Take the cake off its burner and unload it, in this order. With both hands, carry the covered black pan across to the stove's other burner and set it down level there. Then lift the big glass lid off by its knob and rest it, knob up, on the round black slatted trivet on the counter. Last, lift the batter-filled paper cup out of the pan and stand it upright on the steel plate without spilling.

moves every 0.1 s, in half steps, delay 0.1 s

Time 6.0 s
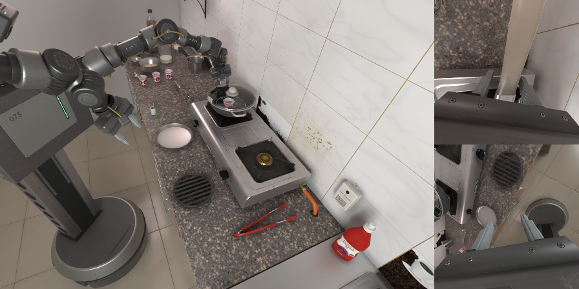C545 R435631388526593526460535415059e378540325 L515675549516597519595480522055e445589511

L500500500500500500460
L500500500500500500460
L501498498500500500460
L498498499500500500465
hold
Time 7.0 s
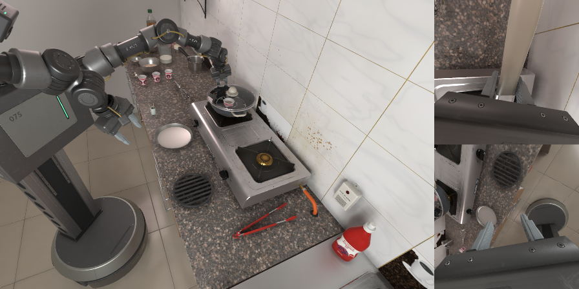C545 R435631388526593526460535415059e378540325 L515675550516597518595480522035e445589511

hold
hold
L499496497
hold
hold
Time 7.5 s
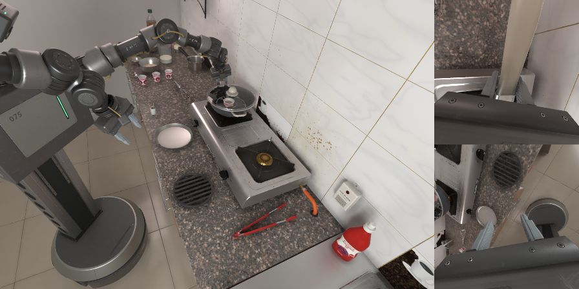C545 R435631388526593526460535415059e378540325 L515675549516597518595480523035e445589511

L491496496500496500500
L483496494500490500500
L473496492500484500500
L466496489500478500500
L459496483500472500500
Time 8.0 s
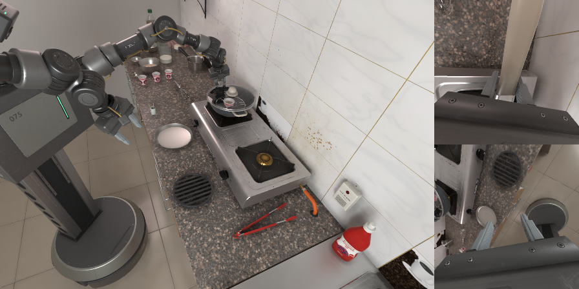C545 R435631388526593526460535415059e378540325 L512675549515597520593480529035e444587512

L453496478501468498500
L447496471500464500500
L445498466500462500500
L443498461500460500500
L442498458500458500500
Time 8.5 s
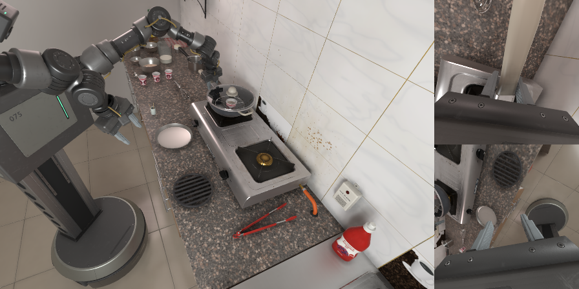C545 R435631388526593526460535415059e378540325 L499675543508597524580480556035e437581517

L447498453500460500500
L450498450500460500500
L453498445500460500500
L456498442500460500500
L460498439500460500500
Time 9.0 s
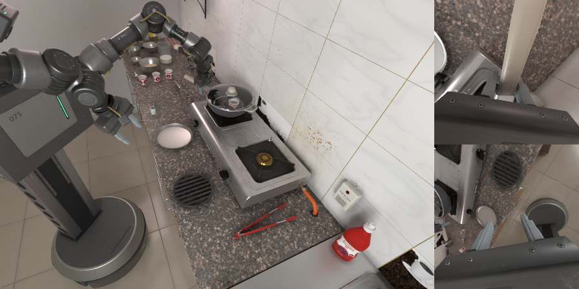C545 R435631388526593526460535415059e378540325 L487675531500597525555479581035e433578520

L462498438499460502500
L468498437501462503500
L470498436501462503500
L475498440499464502500
L481498445500470500500
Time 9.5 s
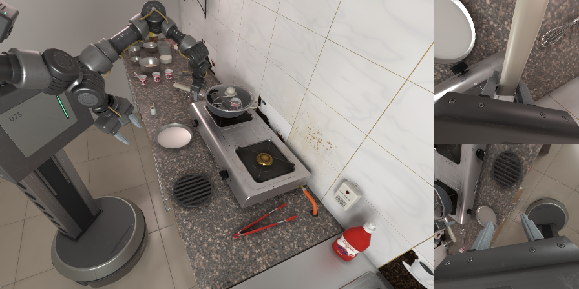C545 R435631388526593526460535415059e378540325 L479675518492597524527479594035e434577518

L486498454500476500500
L490498460499480502500
L492498470501486503500
L495498478499488502530
hold
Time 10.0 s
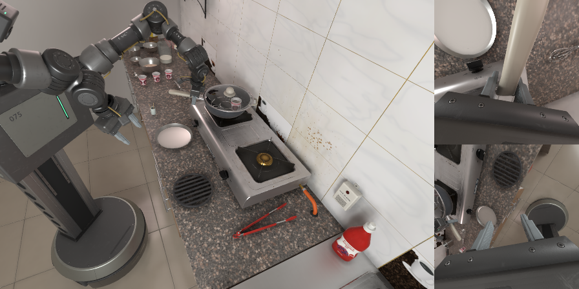C545 R435631388526593526460535415059e378540325 L476675507487597521505480598035e437577514

L500498496
hold
hold
hold
hold
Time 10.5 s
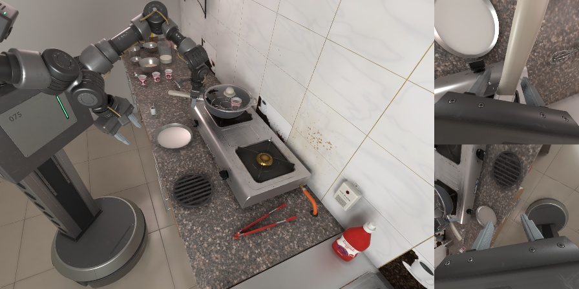C545 R435631388526593526460535415059e378540325 L476675505486597520503480598065e437577514

L498498499494498499500
L497498497487496499500
L498500495478494496500
L499502493470494497500
L499500493464492497500
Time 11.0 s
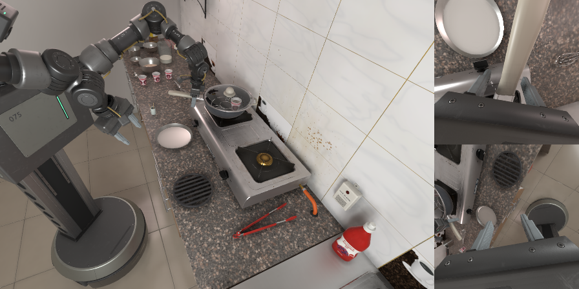C545 R435631388526593526460535415059e378540325 L476674504487599510500490600065e434578518

L499498493460492497500
L500498491460490497500
L500498491460490497500
L500498491460490497500
L500496491460492497497
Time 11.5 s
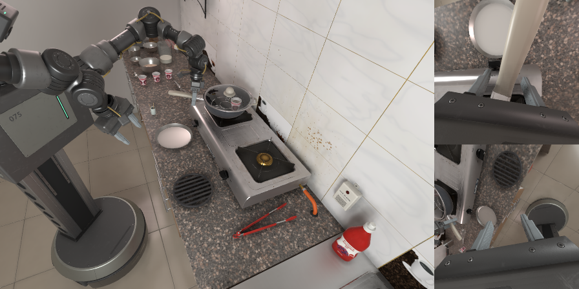C545 R435631388526593526460535415059e378540324 L476674503490596476492524597065e425587532

L500496491460492497500
L500494491460490495497
L500494491460490497500
L500492491460490497500
L501492494460492497500
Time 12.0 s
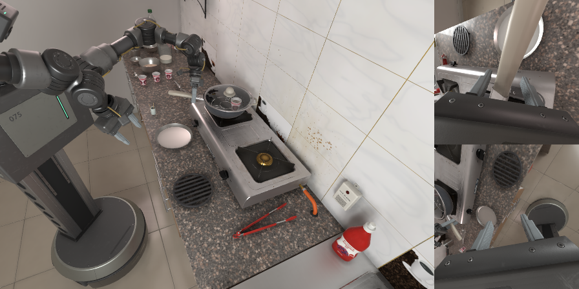C545 R435631388526593526460535415059e378540324 L475673501496583444487555582062e416600541

L502492492458490496500
L501492494460490497500
L499492493460490497500
L500490496460492497500
L500490496460492497500
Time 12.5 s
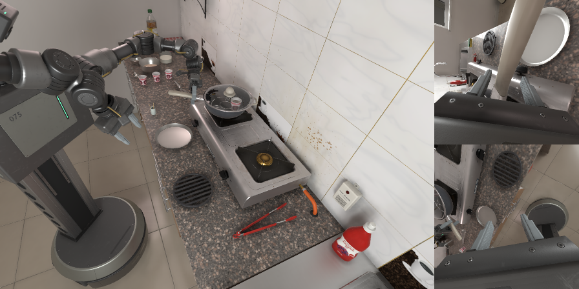C545 R435631388526593526460535415059e378540324 L476671499504558419483580557062e410615546

L500490496460490497500
L500490496460490495500
L501490498460490495500
L501488498460492497500
L501488498461492498500
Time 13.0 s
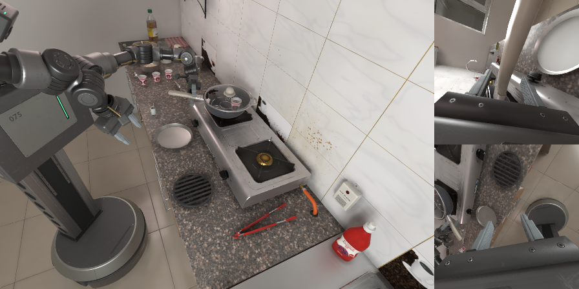C545 R435631388526593526460535415059e378540325 L476668498512527405483595525062e406629547

L501488498466492497497
L500492500473494496497
L500496500481496498497
L500496500489498499500
hold
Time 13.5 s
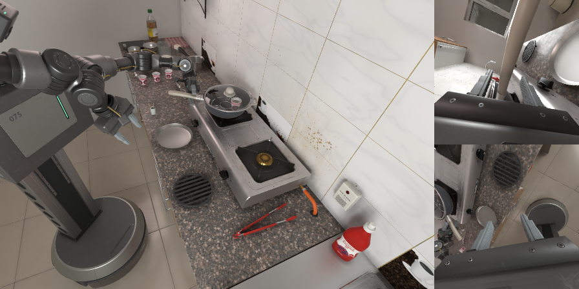C545 R435631388526593526460535415059e378540325 L476667498517505402484599502059e403640546

hold
L498500499500500500460
L500500500500500500460
L500500500500500500460
L500500500500500500470
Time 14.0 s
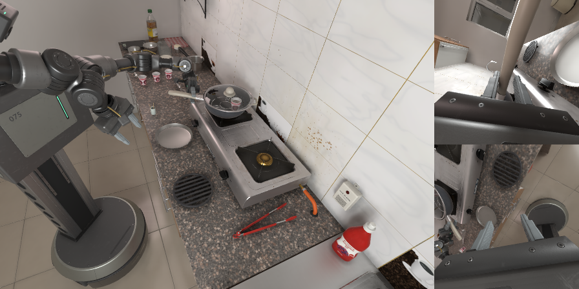C545 R435631388526593526460535415059e378540325 L476666498518502402484599500024e403641545

hold
hold
hold
hold
R508504506504502495500 L501502489500496500500e481524498
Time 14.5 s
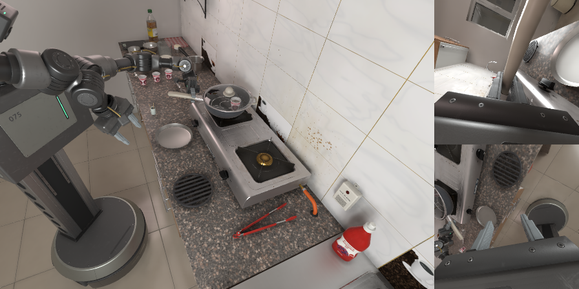C545 R435631388526593526460535415059e378540325 L476666498518503402484599500018e403641545

R517508515510504492500 L501502478500490500500e463554494
R530514525519504487500 L502502468500484500500e447584486
R539520534524506482500 L503502460500478500500e441602475
R546524539529508480500 L506502448500472500500
R549526542531508477500 L511500439498468499500
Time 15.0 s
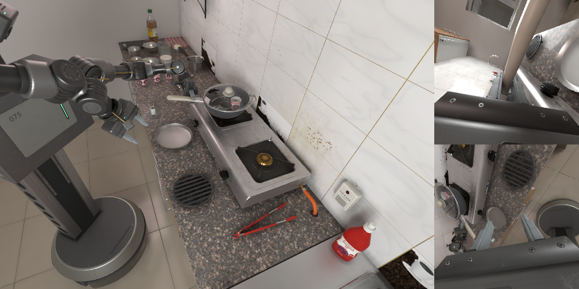C545 R441634393536586537461549422059e382544322 L477667492530504405484599499018e394655543

R551528543532508478500 L518500433498464499500
R552530544533508476500 L524500429501460498500
R551534541535508477500 L529500428501458498500
R551536541535508477500 L535500430501458498500
R551538541534506478500e559594487 L539500434500458500500
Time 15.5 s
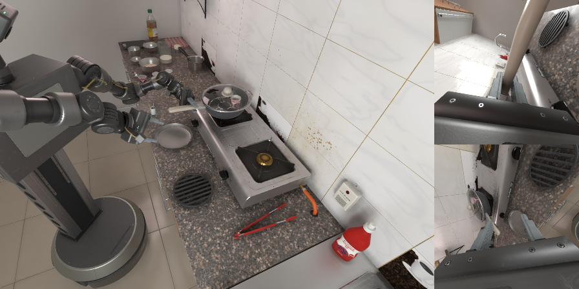C545 R453641404553565555468575442059e395558318 L482667476559503419485599493018e382682527

R551538543534506478500 L545500437500458500500
R551542543534504478500 L547502440502458501500
R550544541534504478500 L551502447503460499500
R550548541534504478500 L550502453502464501500
R550550541536504479500e537650511 L548502458502468501500
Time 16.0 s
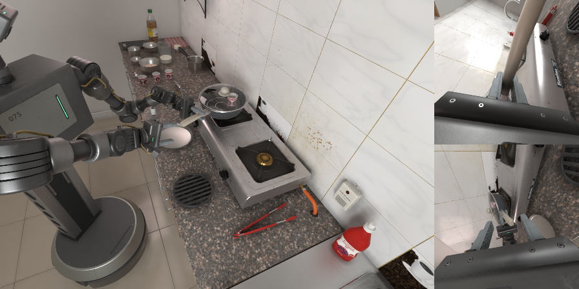C545 R464650414564540566480591465059e409585315 L492666463582502443489599488018e382698505

R547550537533504480500e530612540 L542504467502474501500
R540542532531502481500e522574572 L536504475504478502500
R529530527523502484500e516546569 L527504484503484503500
R519522520517500488500e510542549 L520504490503490503500
R511510510e503522526 L513504495503496503500
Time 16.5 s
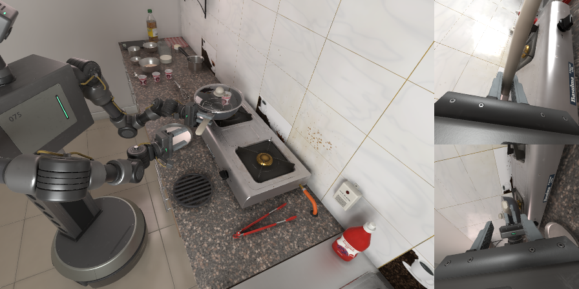C545 R474661422570511571494599490059e416610326 L501666455593501464493599485018e388706483

R505506504503500497500
hold
L503504499
R500500500
R503500497500498500500
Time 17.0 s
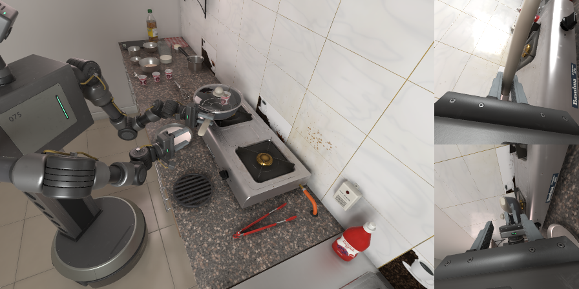C545 R476662424570506571497600494059e416613330 L502666455594501467493599485018e388706480

R510500493500492500500
R516500490500482500500
R525500485500474500500e497514472
R532502497500474500494e499530482
R543504522500478500500
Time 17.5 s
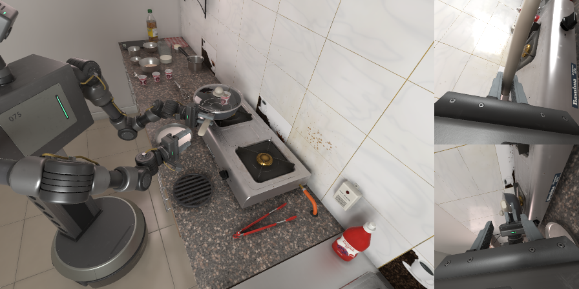C545 R478662422562506578498600494059e416614327 L503666455594501467493599485018e388706479

R544506543499484502491
R540504552
R531504547
R524504540e501532536
R517502525e499528517
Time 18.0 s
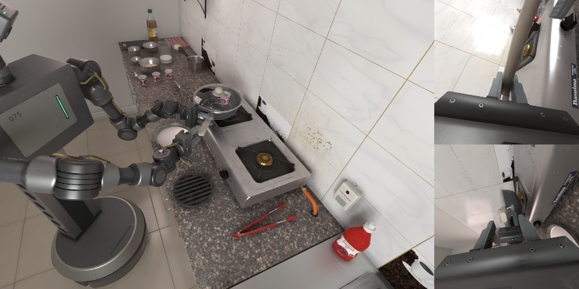C545 R488663432553507585498600493050e417622335 L503666455594501467493599485018e388706479

R510502511e499518506
Re499502502
hold
R500500500500500500460
R500500500500500500460
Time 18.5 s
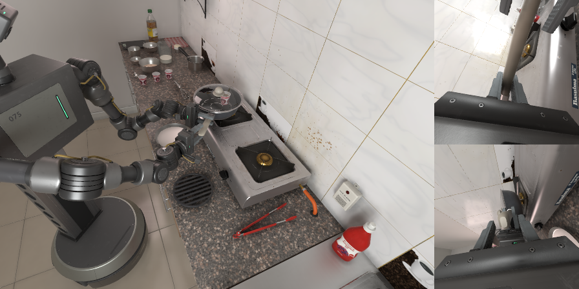C545 R490663434553507584498600493050e416625337 L503666455594501467493599485018e388706479

R500500500500500500460
R500500500500500500464
hold
hold
L502504501
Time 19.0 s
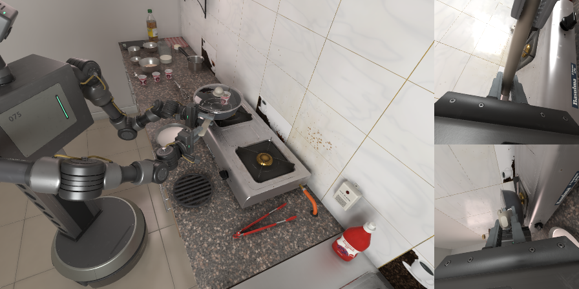C545 R490663434553507584498600493020e416625337 L503666455594501467493599485018e388706480

hold
R503500499500500500500
hold
hold
R501494498503500499500 L502494501505502503500
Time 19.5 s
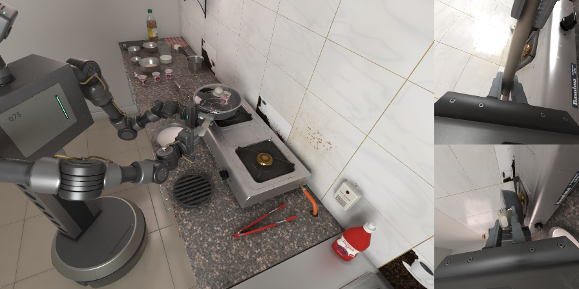C545 R490663434553507585498600493020e416625337 L503666455594501467493599485018e388706480

R501484498505500498500 L500484500508502502500
R501474498508500497500 L500470500509500500500
R501472494510502498500 L500460496510502498500
R501464483513504495500 L502450486513504495500
R505466471516506494500 L506448472514506493500
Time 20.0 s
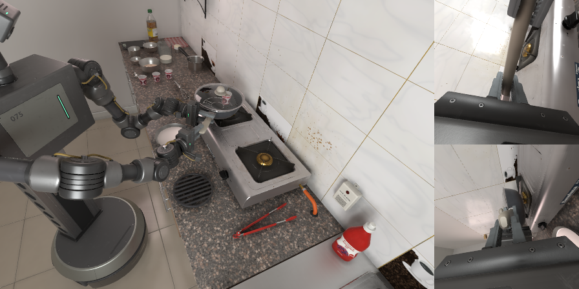C545 R490659434553505585498600495020e417623336 L504662455594504467492599488018e391705482

R514476451511508494500 L516460450511508494500
R521488435509510495500 L525472432506512496500
R525498421506512496500 L532482418505514498500
R526500420506514496500 L533484414503514497500
R525500421506514496500 L532486416503514497500
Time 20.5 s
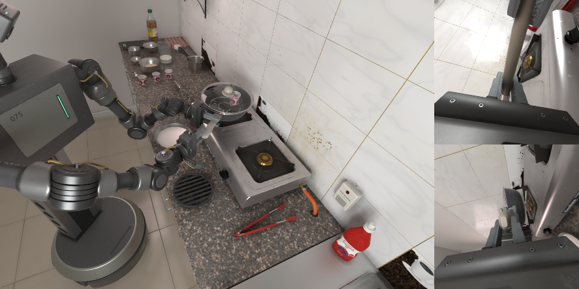C545 R495655421560501580499600499020e416621328 L510657440591504460493600494018e402702478

R526500424505514498500 L532484418502514496500
R527498422503514497500 L532484418502514496500
R527500422504514495500 L533486418502514496500
R528500420506512496500 L534486417503514497500
R529500423506512496500 L533486418503512497500
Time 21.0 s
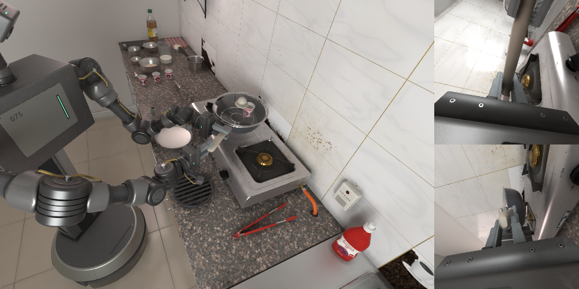C545 R502655403569501573500600499020e414620318 L519658420586504449492599494018e412699466

R528498425506514496500 L533484418503512497500
R527500427504514495500 L533484420503514495500
R527498427504514495500e494516480 L532484422503514495500
R529500428504514495500e494516484 L533484420502512496500
R530498426506514496500 L534484421503512497500
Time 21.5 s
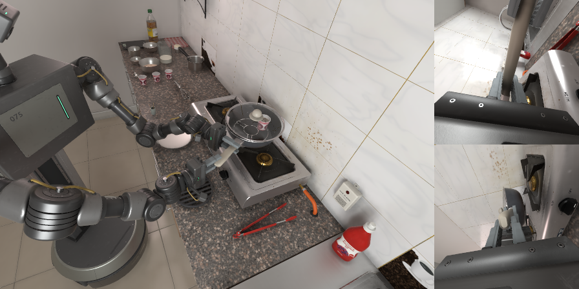C545 R510655385576502565499600499020e412621311 L529658400580504440491599495018e422694456

R529498428507514494500 L534482421504512495500
R527500433505512494500 L531484428504512495500
R525502441505512494500 L527486437502510496500
R518514457504508495500 L519500454502508496500
R508528473504506495500 L509514471
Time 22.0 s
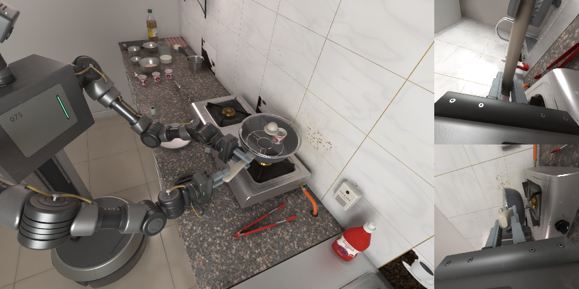C545 R518656369582502557499600499020e411622307 L538658382573504432491599496018e432685447

R501536487 L501522487502502496500
R498530495502502496500 L497518497501500498500
R496518498502502496500 L496508500499500497500
R494508499499502497500 L493498501498500499500
R496502498499502497500 L494494499498500499500
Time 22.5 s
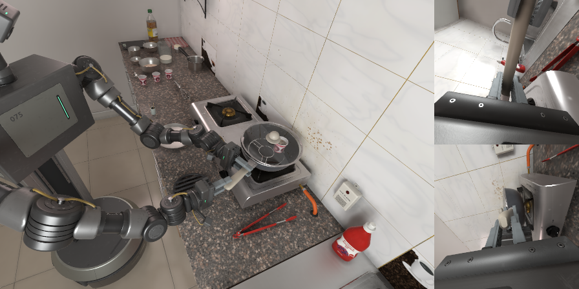C545 R519662367583503556498600498020e411628308 L539665380572503431490599494018e432684445

R496504498497502501500 L496496500497500503500
R498506499497502503500 L496500500497500505500
L496504500497500505500
R499508497498500504500 L496506498497500505500
R499508497498500504535 L496510498498500504537
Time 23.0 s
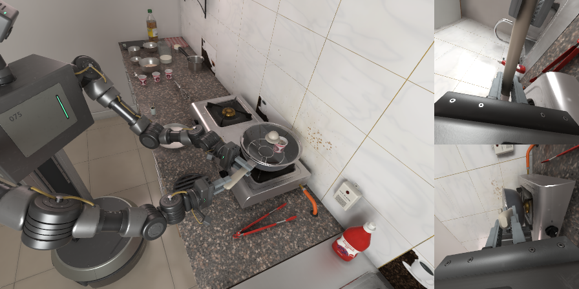C545 R519662367583505555497600495020e411626308 L539665380572502431489599491018e432685445

hold
R498508499499502502500
R500504500
hold
hold
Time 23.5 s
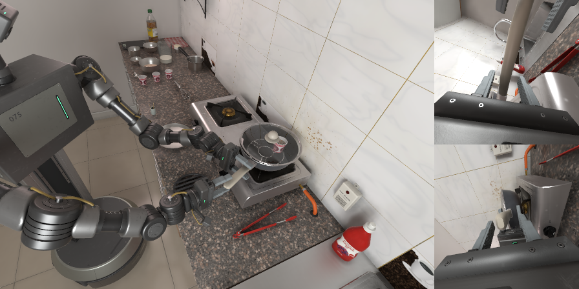C545 R519663366583506555496600495054e411626308 L539666380572502431488599490050e431685445

hold
hold
hold
hold
hold
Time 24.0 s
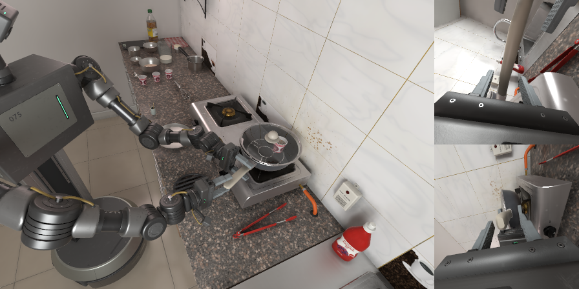C545 R519663367583507555496600495055e411626308 L539667380572502431487599490055e431685445

L501500503
hold
hold
L500500500
hold
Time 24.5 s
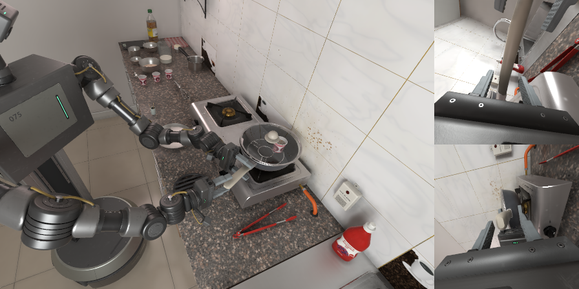C545 R519663367583507555496600495055e411626308 L539667380572502431487599490055e431685445

hold
R483498490 L482498509
R466496478 L464498521
R447494458 L440492530503502499500
R437490445500502500500 L426478525505504494500
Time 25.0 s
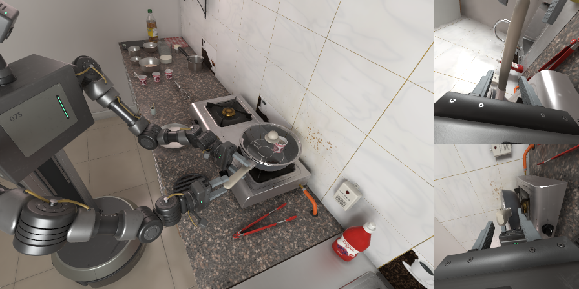C545 R515663364583507555495600495055e410624304 L535667383572503431487599491055e429687446

R447488418500508500500 L437452497514508484500
R467482401501512498500e465470433 L460428462520514476500
R482484386500516500500 L476414438524516472500
R491482381500516500500 L480412433525516470500
R491482381500518500500 L480414433525516470500
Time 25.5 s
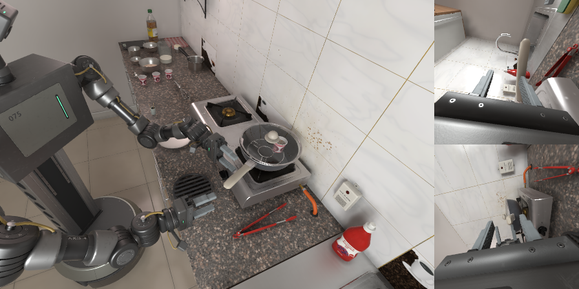C545 R505660345587506548496600495055e401616287 L523654379567502426501600503055e428688449

R491480381500518500500 L479410435526516468503
R490482388500518500500 L478420439525516470500
R492484397500516500500e467482463 L479426442525516470500
R495486421500512500500 L479436446525516470500
R497488446500508500500 L478440448524516467500
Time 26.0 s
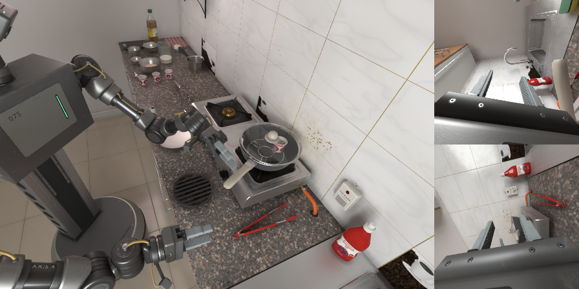C545 R503655314594507534494600496055e392613275 L518632362556503417531592524058e440676445

R497496472 L476448452524514467500
L475450453523514469500
L476456456525514470500
L477460459524514467500
L476464460524514467500
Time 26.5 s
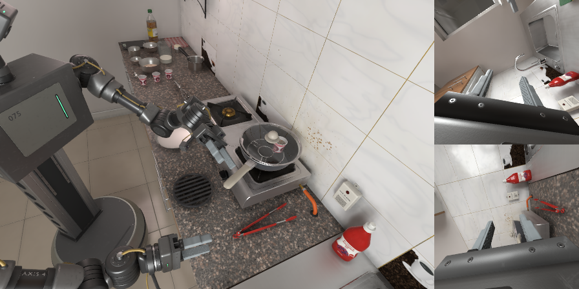C545 R502654309595507532494600496055e389611272 L512620350547507412558573536058e449662442

L477468463524512467500
L478468466524512467500
L480474467524512467500
L483476470523512469500
L482480472526512468500
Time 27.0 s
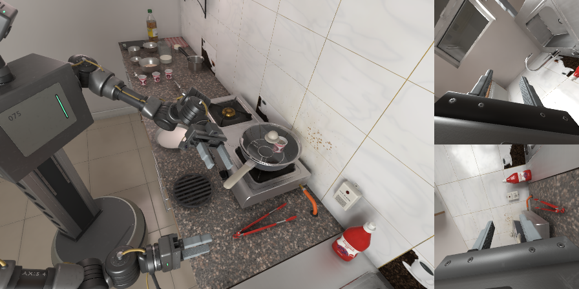C545 R502654309595507532494600496055e389611272 L507612341540513409579545541058e454650440

L484484477524512467500
L485488480524512467500
L487492481524512467500
L489492482524512467500
L491496485525512470500
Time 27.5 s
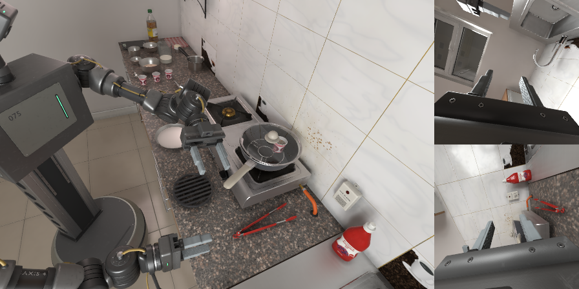C545 R502654309595507532494600496055e389611272 L503609335535521409591512539058e458639438

L493496490526512468500
L496500494524512467500
L498504495524512467500
L500506496525512470500
L501506498525512470500
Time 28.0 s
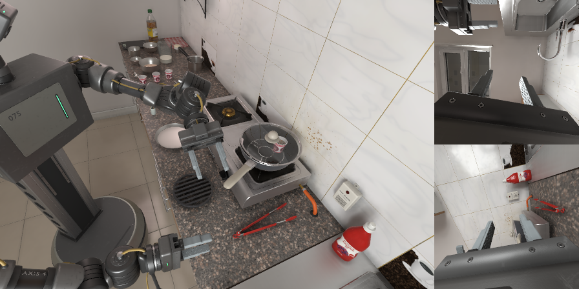C545 R502654309595507532494600496055e389611272 L502609333533531411594479528058e460629438

L503510503526512468500
L506512505526510468500
L511512510526510468500
L512514512526510468500
L515514516526512468500
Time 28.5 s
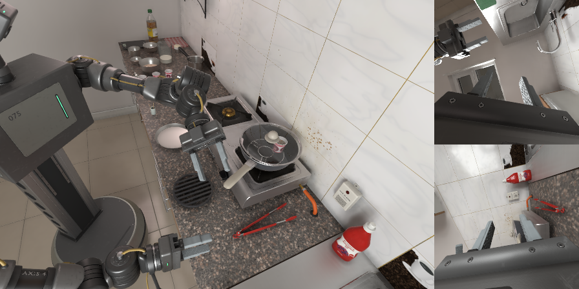C545 R502654309595507532494600496055e389611272 L504612334535541416586450511058e461621438

L517516517528512469500
L519516520528512469500
L520518523527510471500
L525520527527510471500
L528520530528510469500
